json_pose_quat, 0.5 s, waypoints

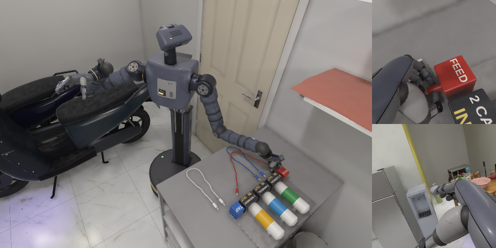R 495 -314 499, 88 17 -44, 34 -87 35, 96, tips 15 -12 123, 21 106 124, 4 106 125, -13 107 122, -28 104 102. L 201 729 23, 27 26 -93, 83 -54 9, 2, tips 17 -35 106, 19 -58 107, 7 -45 63, -10 -43 56, -22 -41 51. Camera 1070 481 1058, -69 -26 -67, -36 93 1
{"right": {"position": [0.495, -0.314, 0.499], "rotation": [0.057, 0.810, 0.248, 0.528], "gripper": 0.096, "thumb": [0.015, -0.012, 0.123], "index": [0.021, 0.106, 0.124], "middle": [0.004, 0.106, 0.125], "ring": [-0.013, 0.107, 0.122], "little": [-0.028, 0.104, 0.102]}, "left": {"position": [0.201, 0.729, 0.023], "rotation": [0.048, -0.859, -0.476, -0.182], "gripper": 0.002, "thumb": [0.017, -0.035, 0.106], "index": [0.019, -0.058, 0.107], "middle": [0.007, -0.045, 0.063], "ring": [-0.010, -0.043, 0.056], "little": [-0.022, -0.041, 0.051]}}

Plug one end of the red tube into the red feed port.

{"right": {"position": [0.495, -0.315, 0.499]}, "left": {"position": [0.196, 0.721, 0.043], "rotation": [0.047, -0.860, -0.475, -0.182], "gripper": 0.006, "thumb": [0.017, -0.031, 0.106], "index": [0.018, -0.060, 0.107]}}
